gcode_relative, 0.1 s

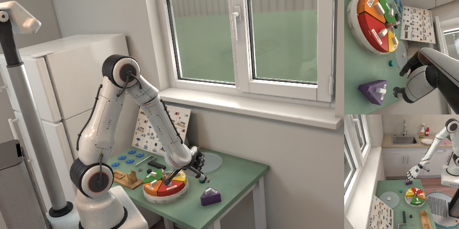R 552 167 116, 60 -5 -80, 14 99 4, 23, tips 21 36 177, 21 98 178, 9 62 105, -14 57 94, -31 56 84. Base. Camera -69 -1045 957, 37 86 -36, 88 -44 -15

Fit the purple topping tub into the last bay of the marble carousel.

G91 G1 X-1.1 Y-7.5 Z-0.3 A0.1 B-0.3 C4.0 S23.3
